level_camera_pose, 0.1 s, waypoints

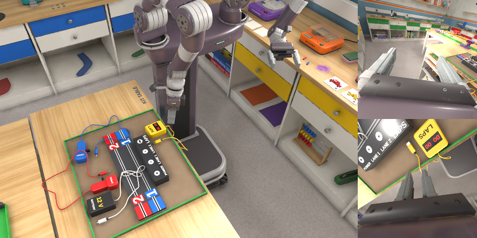R -52 911 863, -14 97 -21, -2 21 98, 22. L 436 763 1031, -3 7 -100, -100 2 3, 94. Base. Camera 1034, -1 73 69, 100 2 0
R487728466486597479498521598022 L609691508497507400400502503094 B500500500

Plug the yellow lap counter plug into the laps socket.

R485732465466588468461518591022 B500499501
